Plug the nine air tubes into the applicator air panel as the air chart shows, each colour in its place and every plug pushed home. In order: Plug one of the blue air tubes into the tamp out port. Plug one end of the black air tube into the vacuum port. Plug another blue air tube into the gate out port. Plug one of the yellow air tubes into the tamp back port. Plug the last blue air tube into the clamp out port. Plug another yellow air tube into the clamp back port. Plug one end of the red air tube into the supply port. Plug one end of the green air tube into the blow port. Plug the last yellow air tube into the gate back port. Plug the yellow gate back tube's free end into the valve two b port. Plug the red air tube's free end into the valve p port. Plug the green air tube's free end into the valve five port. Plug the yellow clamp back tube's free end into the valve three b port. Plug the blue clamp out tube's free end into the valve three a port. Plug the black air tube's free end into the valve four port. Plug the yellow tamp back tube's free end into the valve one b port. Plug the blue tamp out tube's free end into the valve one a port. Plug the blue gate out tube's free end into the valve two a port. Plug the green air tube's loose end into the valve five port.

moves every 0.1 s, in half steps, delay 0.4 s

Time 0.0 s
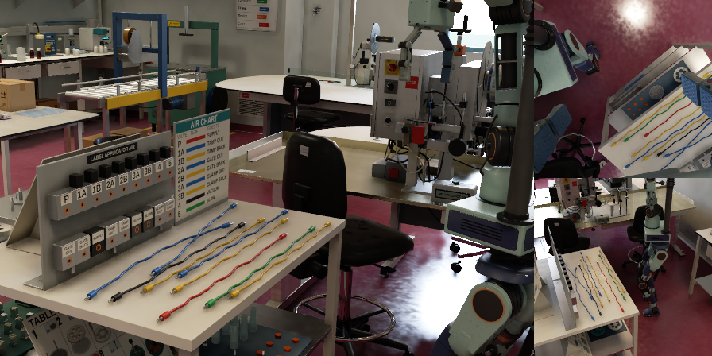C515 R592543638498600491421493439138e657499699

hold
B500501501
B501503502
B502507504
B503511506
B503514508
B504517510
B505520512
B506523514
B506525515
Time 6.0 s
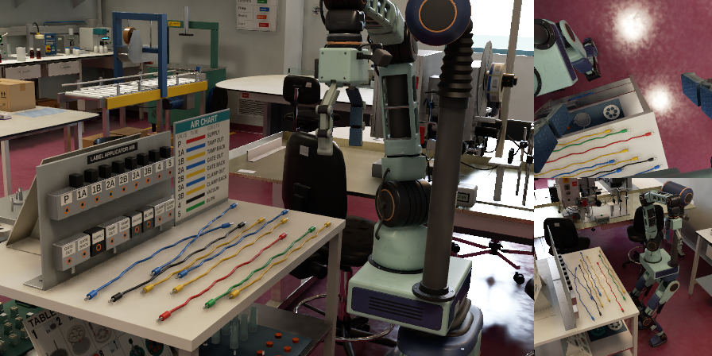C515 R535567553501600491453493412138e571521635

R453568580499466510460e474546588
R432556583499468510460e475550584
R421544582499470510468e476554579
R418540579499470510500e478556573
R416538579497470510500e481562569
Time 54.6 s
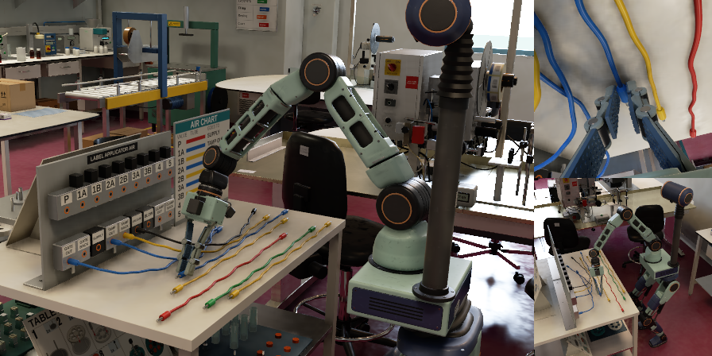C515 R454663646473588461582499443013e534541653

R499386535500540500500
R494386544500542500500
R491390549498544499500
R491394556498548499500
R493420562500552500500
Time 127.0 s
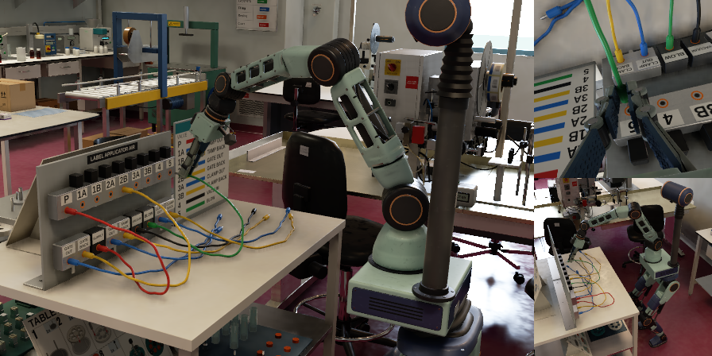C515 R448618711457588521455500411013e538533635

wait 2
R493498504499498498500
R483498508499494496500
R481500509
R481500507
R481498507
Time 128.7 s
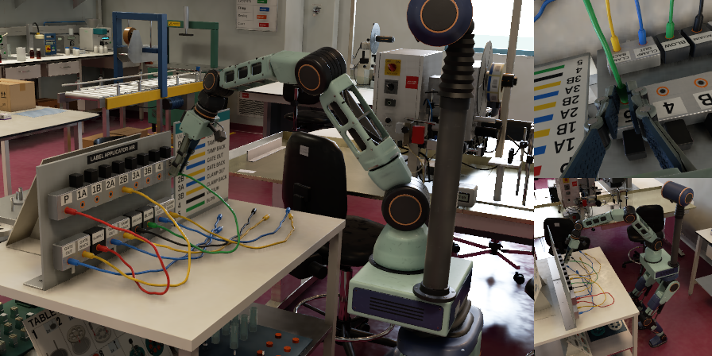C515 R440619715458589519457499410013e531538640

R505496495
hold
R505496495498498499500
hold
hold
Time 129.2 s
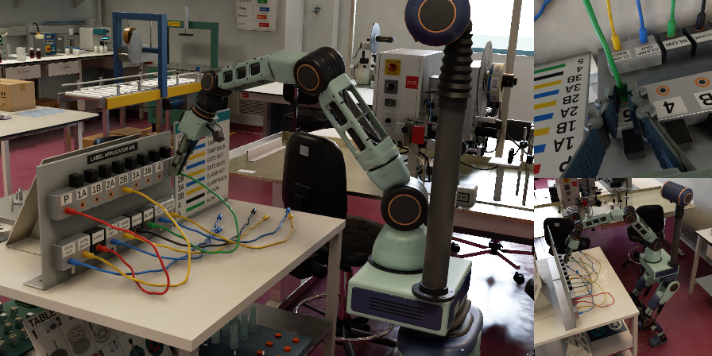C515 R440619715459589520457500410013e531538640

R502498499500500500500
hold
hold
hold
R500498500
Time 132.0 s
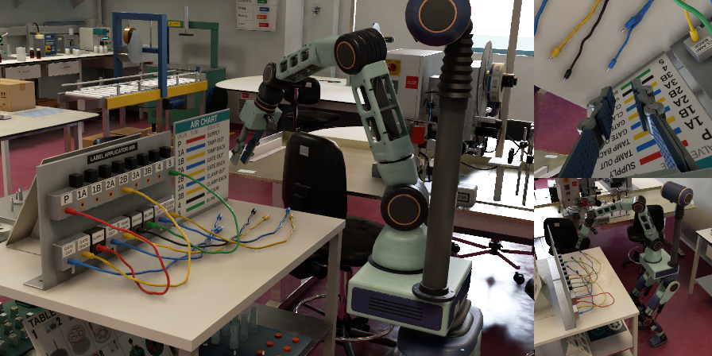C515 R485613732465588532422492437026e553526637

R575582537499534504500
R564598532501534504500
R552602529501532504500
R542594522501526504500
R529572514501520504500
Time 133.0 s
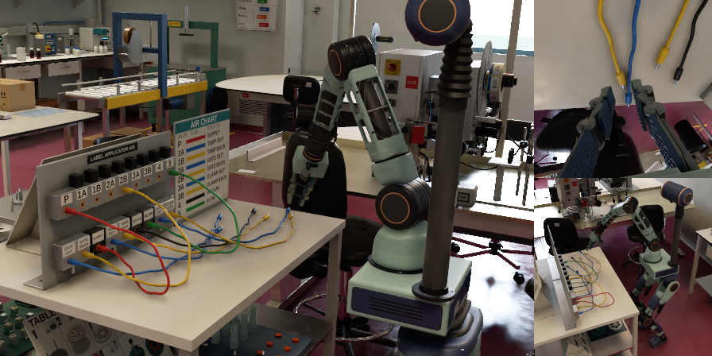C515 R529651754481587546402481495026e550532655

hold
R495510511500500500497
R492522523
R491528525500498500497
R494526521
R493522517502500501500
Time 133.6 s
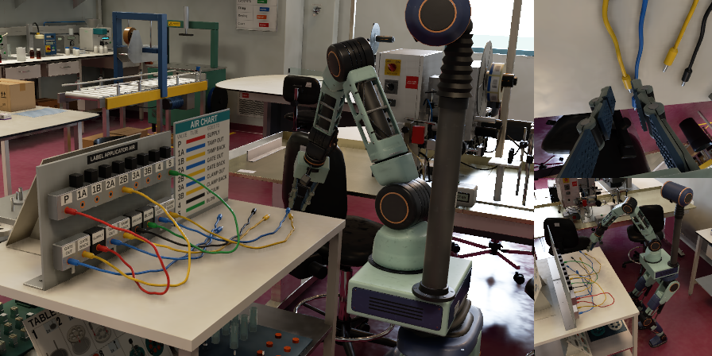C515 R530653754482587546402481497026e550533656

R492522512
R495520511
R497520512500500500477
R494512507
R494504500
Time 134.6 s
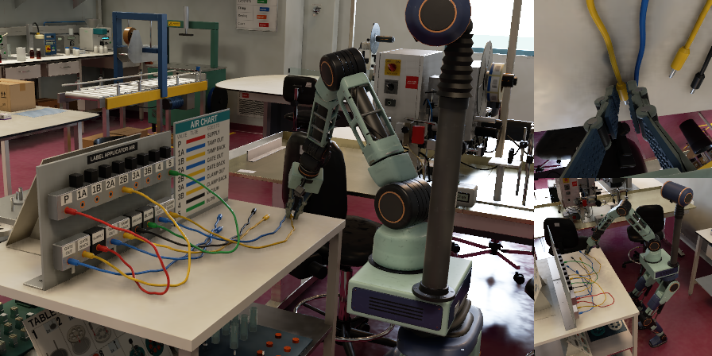C515 R527664761481587546402481497013e547540667

R493416481501486498500e497470441
R479400471501482496500e503466430
R464394459499478496500
R453402452500476494500
R447404450500476494500
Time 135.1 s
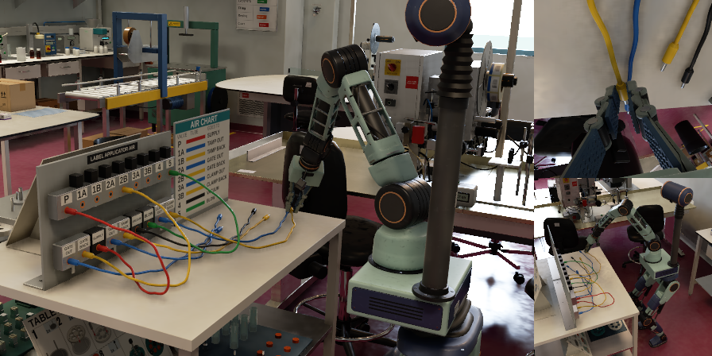C515 R527656761480587546402481492013e548537663

R446406448501476496500
R441412444501474496500
R434418438501474496500
R424436427502472494500
R418454421502472494500
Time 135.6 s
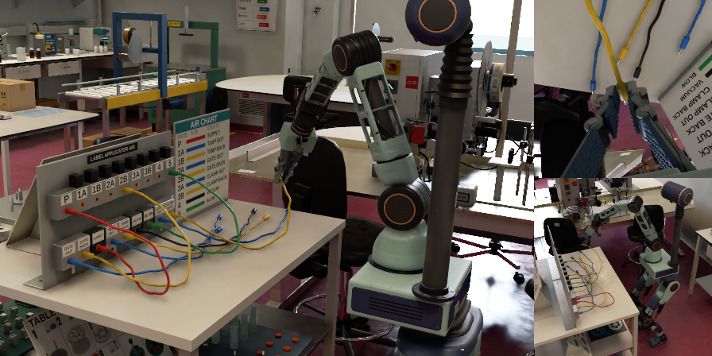C515 R515628749474587542405486471013e552528644

R414476419501474496500
R412490414501474496500
R412498412503474497500
R412500412502474499500
R412502414502474499500e481504480
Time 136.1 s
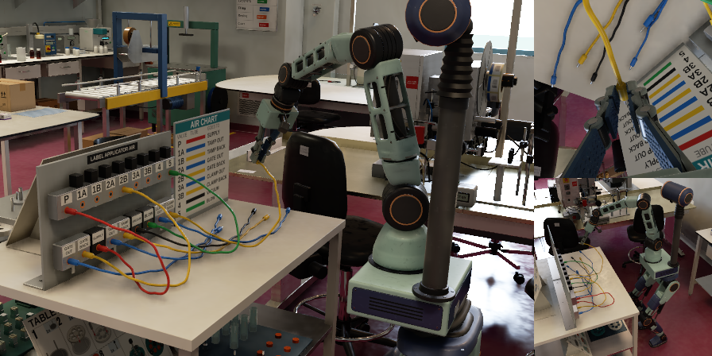C515 R495611730468588536415490448013e561523633

R412502414502474499500
R412502414502476499500
R413502416502476499500
R410506419502474499500
R411510432504474499500
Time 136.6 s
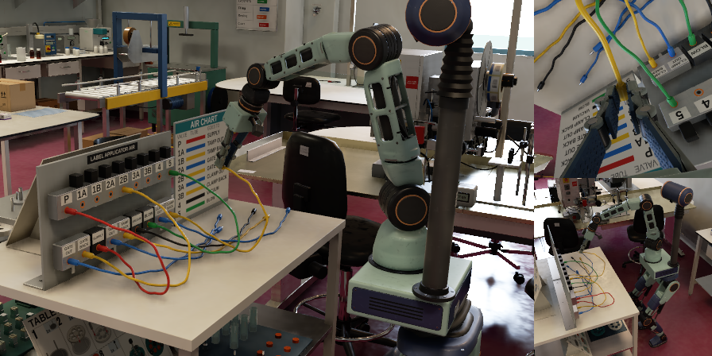C515 R473610709463588531428494431013e559523628

R419518461504478499500
R432524490502484499500
R444528509500486500500
R455524519501490502500
R475514514501494502500
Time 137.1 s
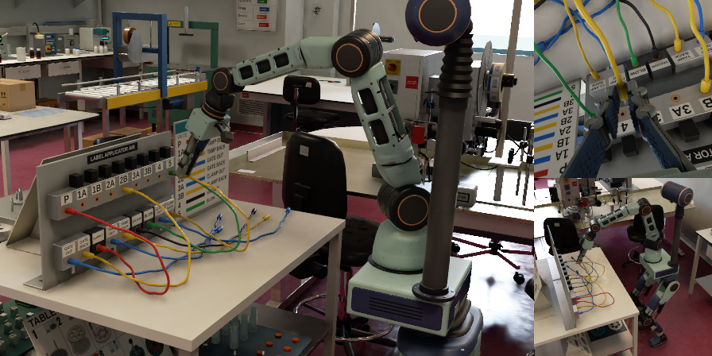C515 R446612686459588524448499415013e549526624

hold
hold
hold
R499500502
R493500504
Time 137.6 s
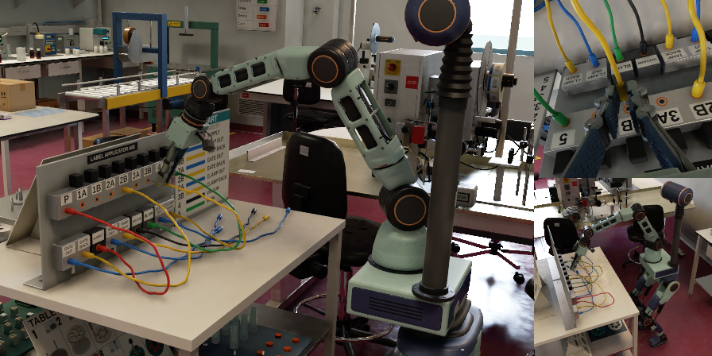C515 R435618688457588521456500410013e537533627

R486500506
R481500507
R481498507
R483500508
R481500509
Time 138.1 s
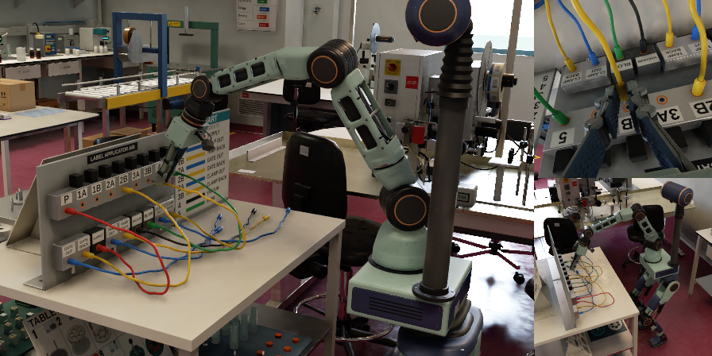C515 R434618689457588521456500410013e536533627

R476500512501500502500
R473500513502500507500
R473500513504500509500
R471500515
R476502512505500505500
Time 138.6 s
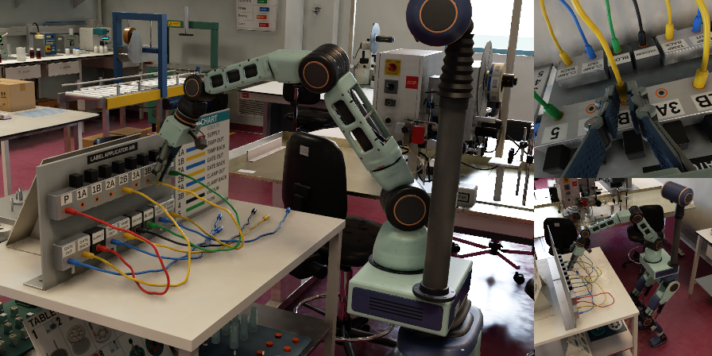C515 R430618691458588520456500410013e532536629

R481500507
R491500504501500502500
R498500501498500499500
R502500499
R505500497
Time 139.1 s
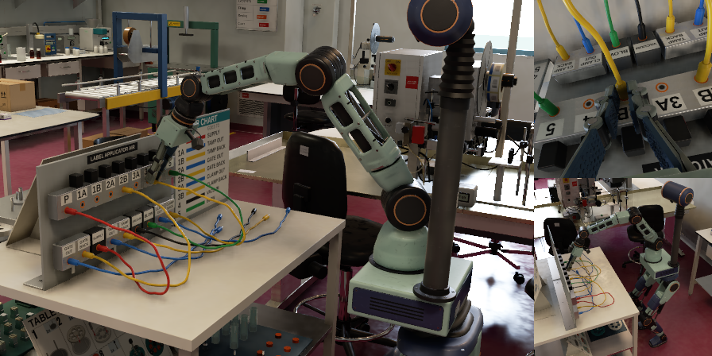C515 R428618692457588522456500410013e530537630

hold
hold
R500498500500500500500
hold
hold
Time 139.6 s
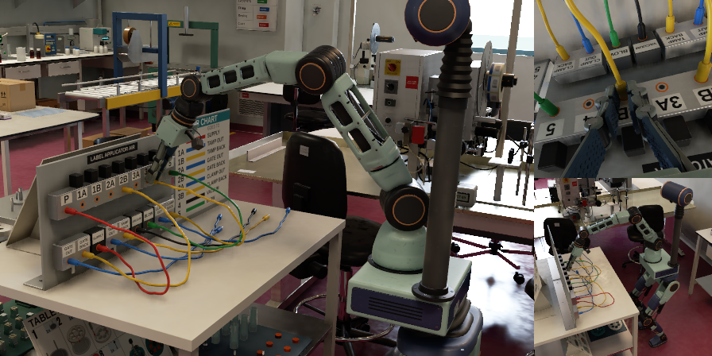C515 R428618692457588521456500410013e531537630

hold
R502500499500500500513
hold
hold
hold
R500498500500500500504
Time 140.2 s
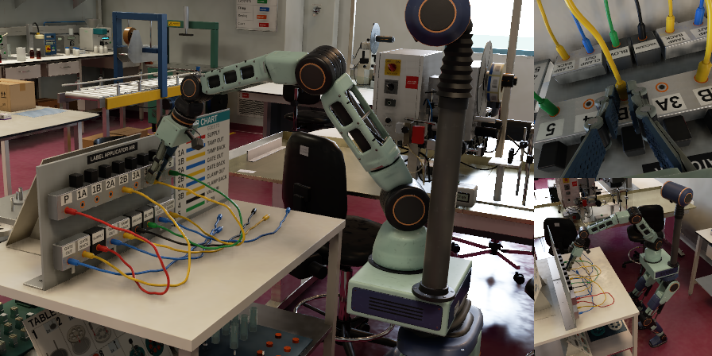C515 R428618692457588521456500410013e530537630

R511482497500502500500
R526464495500506500500
R552460514498514499500
R577470546499524498500
R591484570501530498500
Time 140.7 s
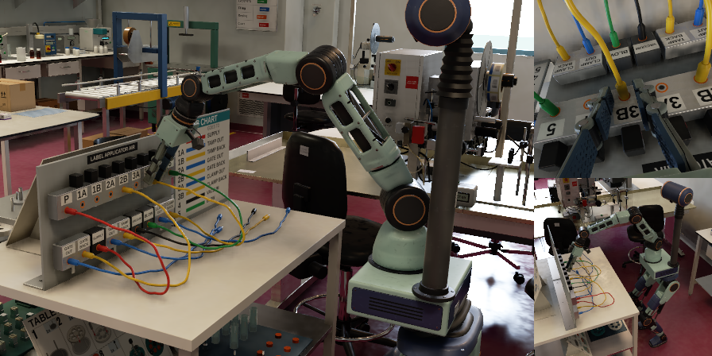C515 R428618692457588521455500410030e531537630

R591492577500532500500
R592500581498532499500
R593504584499532498500
R593510584501534498500
R592516581500532500500
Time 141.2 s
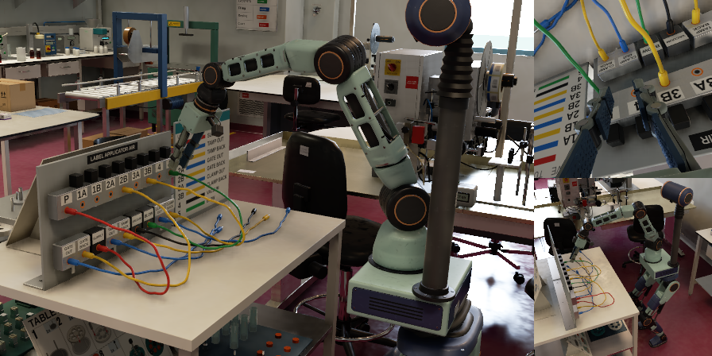C515 R444610700461588528442500419030e540531628

R592520579500532500500e500502508
R590522579501532498500
R587524576501532498500
R592524581501532498500
R590524579500532500500
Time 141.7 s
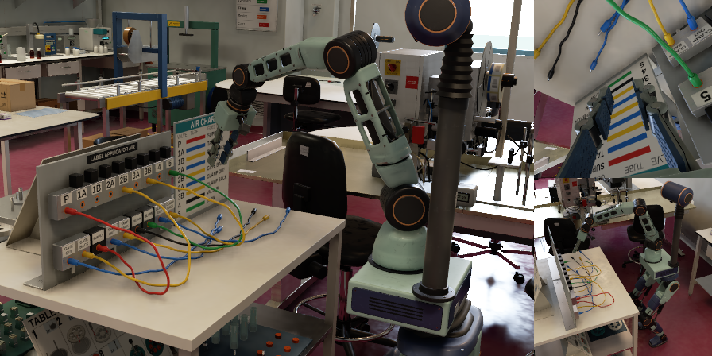C515 R472612724472588538418499442030e546528631

R590528579500532500500
R587540576501534498500
R580552572501534498500
R570568563502532501500
R561582556502530501500
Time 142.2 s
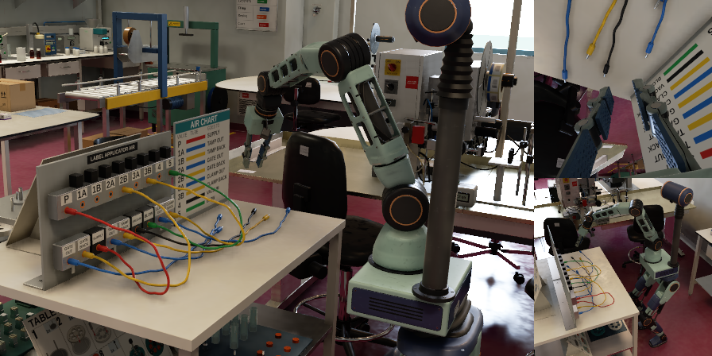C515 R496618745485588544405499469030e544530636

R554594546501530498500
R545598539501528498500
R535584532502524501500
R525560523502518501500
R513532512
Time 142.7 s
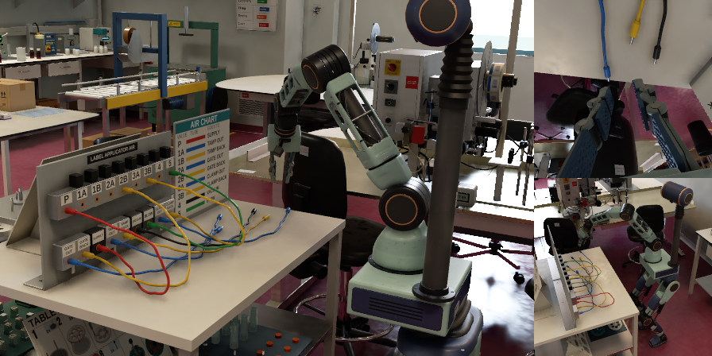C515 R517637763499588547400500499030e535538649

hold
R500500500
R499500498500500500500
R498502499
R497510510
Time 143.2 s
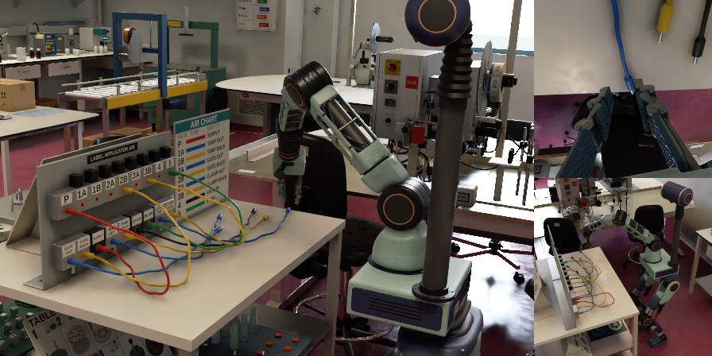C515 R525654769507588546401500516030e527549659

R494522521
R493530525
R496528524
R500526516e489522518
R502524515
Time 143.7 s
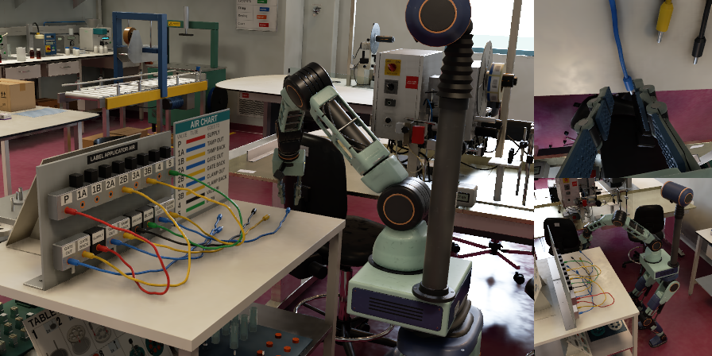C515 R524655770507588546401500516030e526550660

R501522513
R501520511
R502514507
hold
R499506502
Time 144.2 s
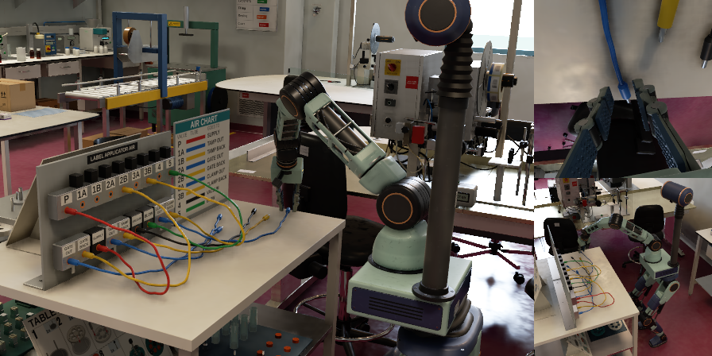C515 R524663776507588546401500516030e524556666

R499506502500500500490
R499506502500500500490
R500506500500500500471
hold
hold
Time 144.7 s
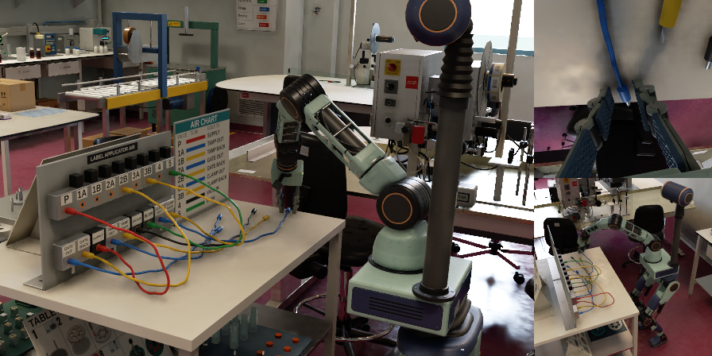C515 R524664777507588546401500516030e524558667

hold
hold
hold
R499482498500496500500
R496454493500492500500
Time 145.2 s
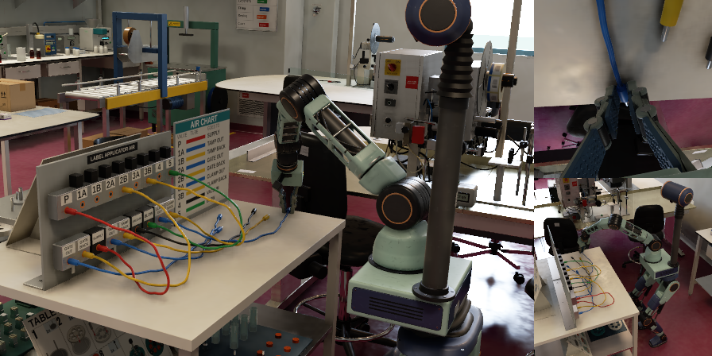C515 R524665777507588547401500516013e524558668

R490420483500486500500
R481404470498482499500
R469400454498478499500
R460410443498478499500
R452412439500476500500
R450412439500476500500
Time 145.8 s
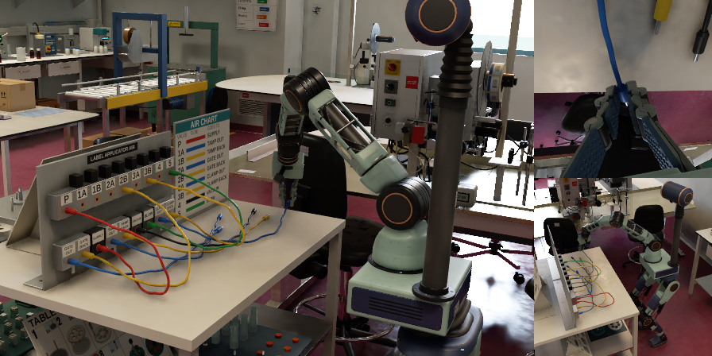C515 R523656775504588547400499510013e527552664

R451414435498476499500
R448420434498476499500
R443430428500474500500
R437440420500472500500
R433460413498474499500
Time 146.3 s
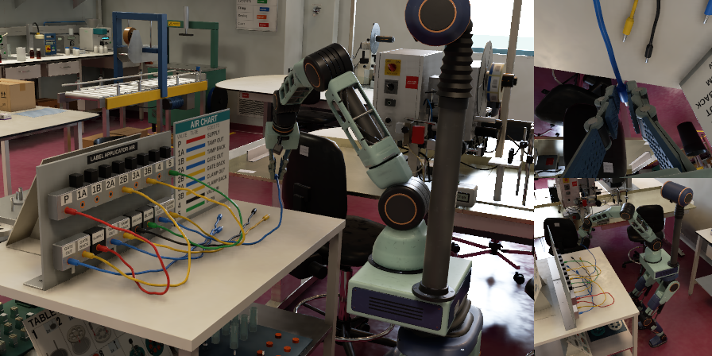C515 R511630761494588547401499488013e538536648

R429476410498474499500
R426490407500474500500e522488465
R428498408500474500500e515492469
R428504408498476499500
R426502405498476499500
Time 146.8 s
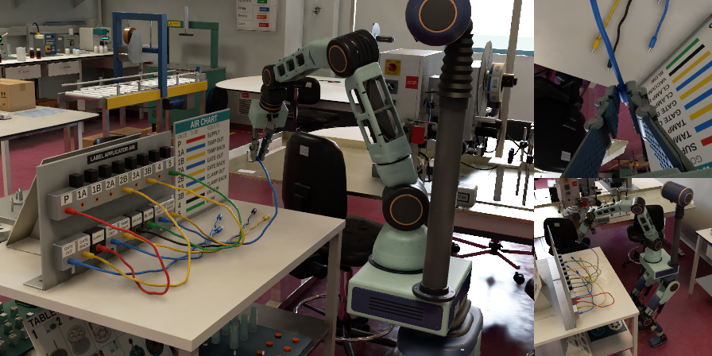C515 R495612740483588545407500464013e549527635

R426502405500474500500
R426502405499474502500
R428502406499476502500
R426502405500474500500
R426502407500474500500
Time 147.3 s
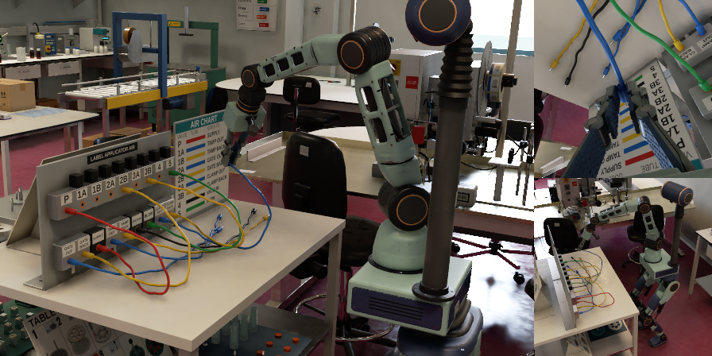C515 R477611718474588540416500445013e554525627

R426502407498474501500
R424506413498476501500
R424510427500476500500
R428518460500478500500
R435524488499482502500
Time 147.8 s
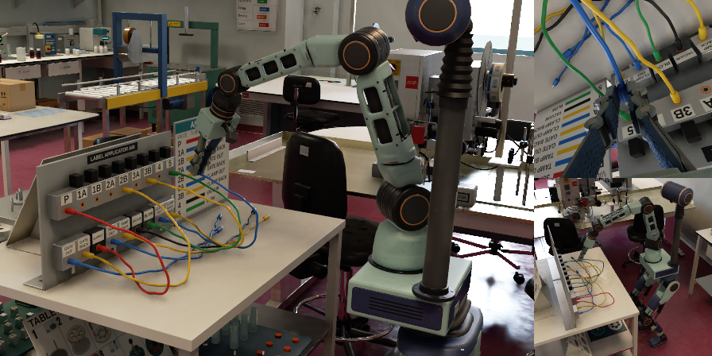C515 R455611689465588532433501425013e552525622

R447526510499486502500
R458524517499490502500e460522510
R476514512499494502500
R493504504
hold
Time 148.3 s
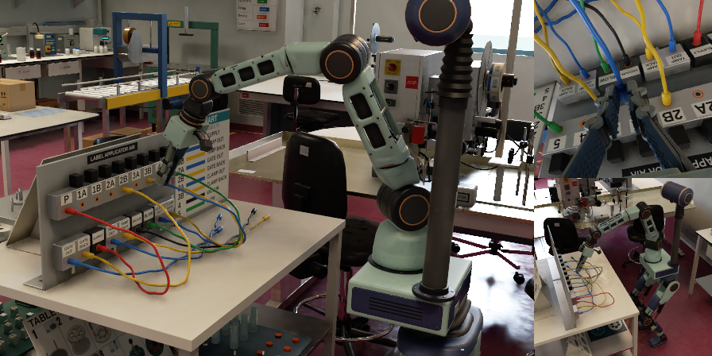C515 R435615674459588524450500413013e541530621

hold
hold
hold
hold
R493500502
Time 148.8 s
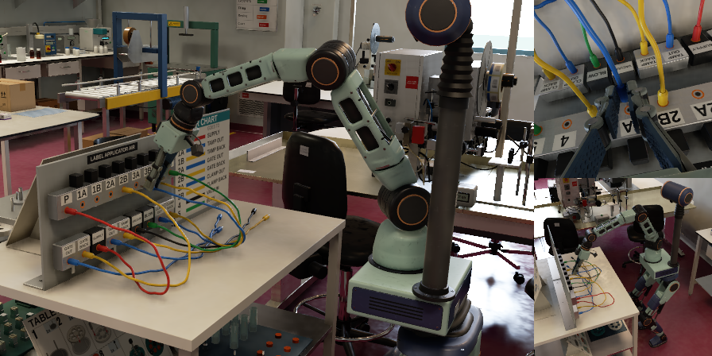C515 R429619677457588521455500411013e535533622

R486498506
R481498507
R483500508
R481500507
R479500509501500502500
R476500512
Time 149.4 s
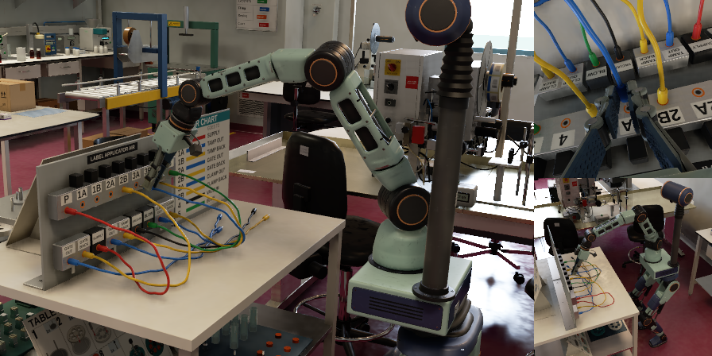C515 R428619677457588522454500411013e534534623

R473500513503500505500
R473500513504500507500
R472500513
hold
hold
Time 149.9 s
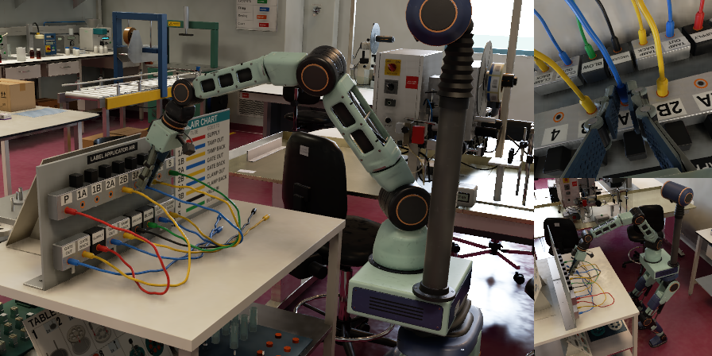C515 R424619679457588522454500411013e530537624

R488500505501498504500
R496498501499498502500
R500498500500500500500
R502500499
hold
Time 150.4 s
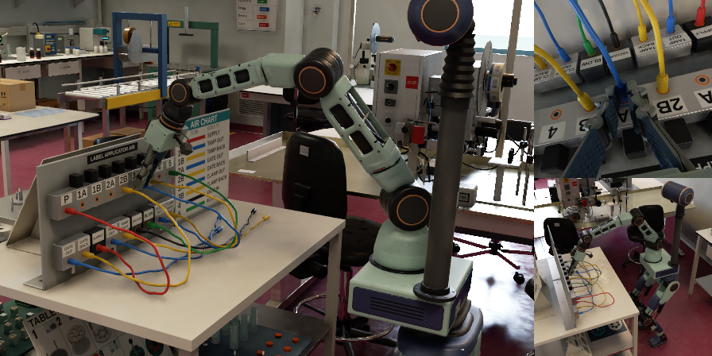C515 R422619680457588522454500411013e528538625

hold
R502500499500500500513
hold
hold
hold
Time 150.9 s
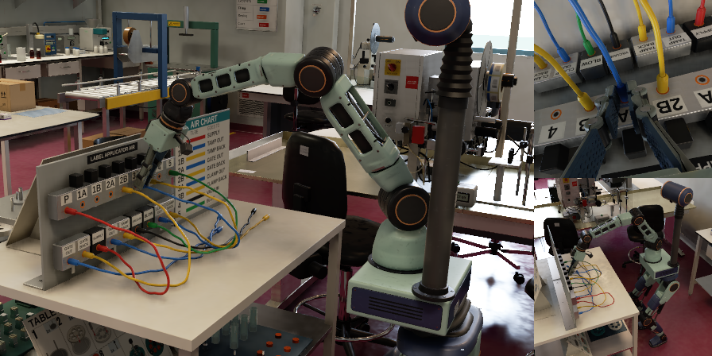C515 R422619680457588522454500411013e529537624

R502496499500500500504
R512478495500502500500
R527460499500508500500
R551458533498518499500
R570474569498528499500
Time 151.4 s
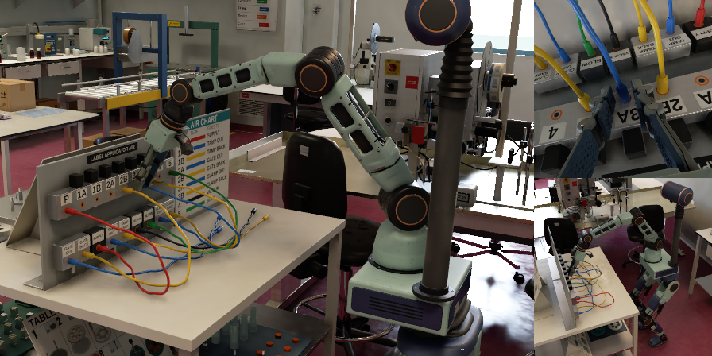C515 R423619680457588522454500411026e530537624

R578486592498532499500
R577494596500532500500
R579502598501534498500
R581510599501534498500e499502510
R577516598501534498500
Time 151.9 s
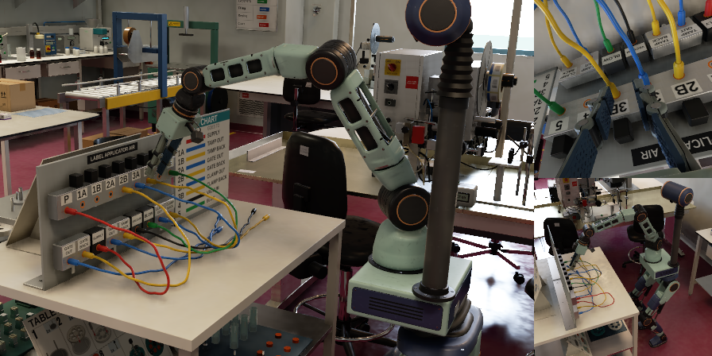C515 R433611687460588527443499418030e536533624

R575522595500534500500
R577526598500534500500
R575526595501532498500
R575526595501534498500
R575530595500534500500
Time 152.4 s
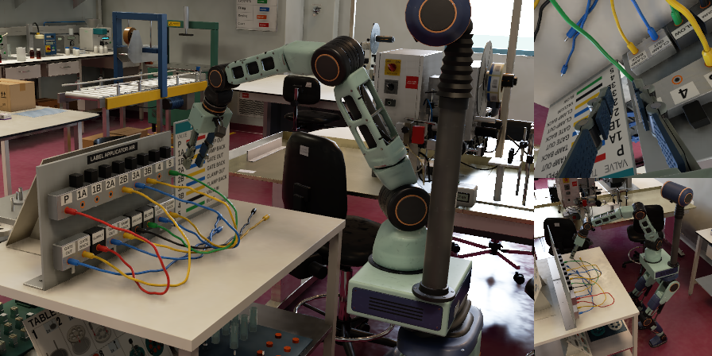C515 R454612713470588537421500439030e539531627

R573538590500534500500
R570552586502534499500
R560572577502534499500
R550586566500532500500e450552538
R541596555500530500500
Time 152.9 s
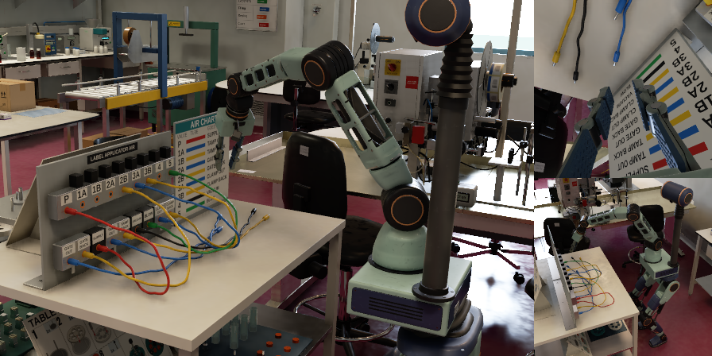C515 R476620739484588544406499467030e534535636

R535600545502530501500
R528586535502524501500
R520562524502516501500
R509528513502508501500
hold
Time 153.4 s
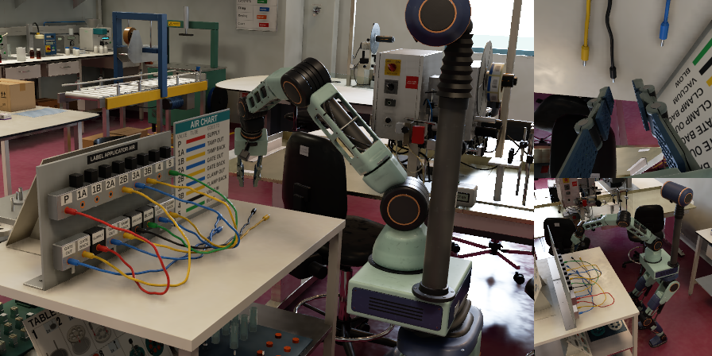C515 R492640759499589546400500497030e522548648

hold
hold
R495514511500506500500
R490526522500512500500
R491532525500512500500
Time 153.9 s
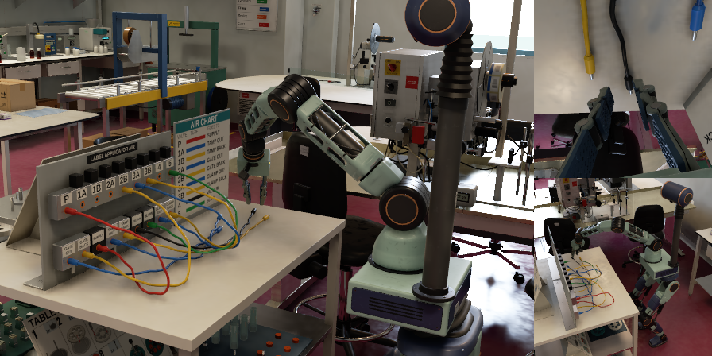C515 R497654764505588547401500511030e516557653

R494530521500508500500
R500528516500504500500
R501526513
R501522513
R501520511
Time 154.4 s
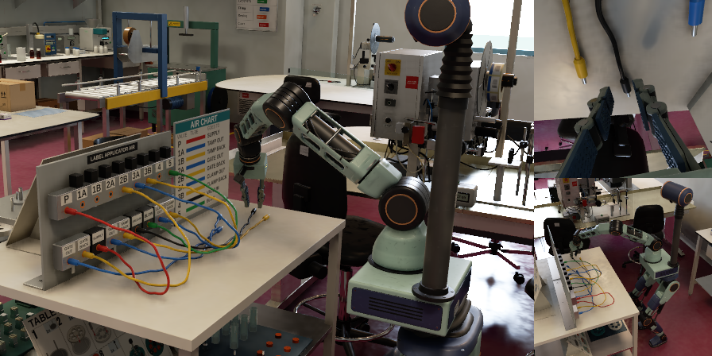C515 R495658768508588546402500517030e513563656

R500512506
R499508502500500500490
R499508502500500500490
R499508502500500500490
R500508500500500500490
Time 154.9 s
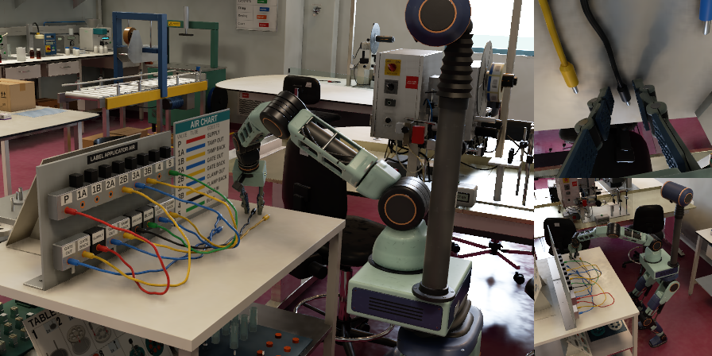C515 R496665772509588546402500519030e512568661

R500506500500500500490
R498506499500500500491
R498506499500500500493
R498506499500500500493
R498506499500500500493
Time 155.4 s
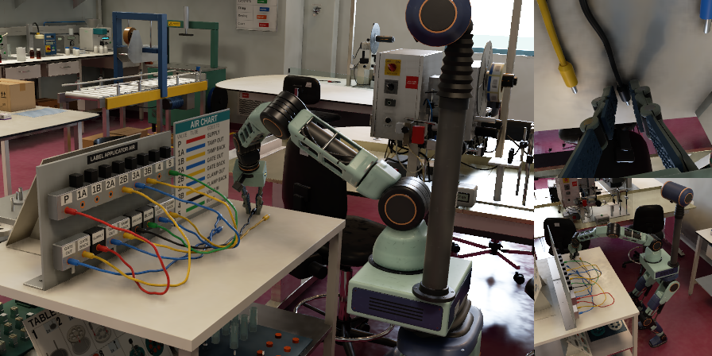C515 R496665772509588546402500519018e512568661

hold
hold
R499484498498494499500
R497456495498490499500
R495420486500484500500
R490402475500478500500
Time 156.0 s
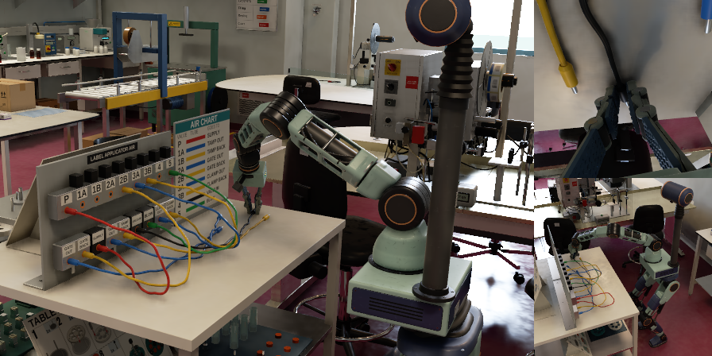C515 R496665772509588547402500520013e512568661

R483396462500472500500
R477398454500470500500
R474400451500470500500
R473402449501468498500
R468408443501466498500e547448459
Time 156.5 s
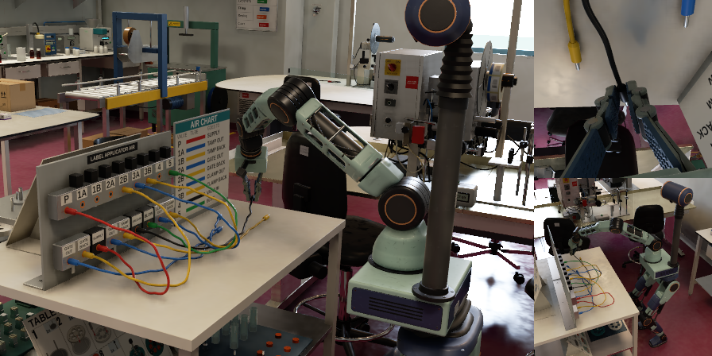C515 R494653770504588547400500510013e518557657

R466418435498466499500e547454459
R459432422498466499500
R452448410500464500500
R448472403500466500500
R445490400500468500500
